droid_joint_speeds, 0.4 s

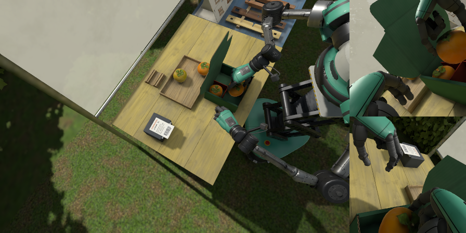R joints 72 34 -67 122 41 -86 60, 462 -1 958, 3 4 -100, 95 30 5, 45, tips 15 6 125, 15 87 126, 6 45 63, -10 43 56, -22 42 51. L joints 42 55 -36 103 98 -47 -40, 539 146 935, 21 -36 -91, -46 78 -42, 40, tips 15 -19 125, 24 -74 125, 6 -74 125, -10 -40 66, -22 -39 59. Torso joints 241. Base. Camera 676 453 1809, 10 -33 -94, -99 -4 -10

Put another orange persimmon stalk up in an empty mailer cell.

[-0.11, -0.06, -0.10, -0.06, -0.20, -0.01, 0.17, 0.69, 0.000, 0.000, 0.000, 0.000, 0.000, 0.000, 0.000, 0.000, 0.000, 0.000, 0.000, 0.000, 0.000, 0.000, 0.000, 0.00, 0.00, 0.00, 0.00, 0.00, 0.00, 0.00, 0.58, 0.000, 0.000, 0.000, 0.000, 0.000, 0.000, 0.000, 0.000, 0.000, 0.000, 0.000, 0.000, 0.000, 0.000, 0.000, 0.000, 0.000, 0.000, 0.000]
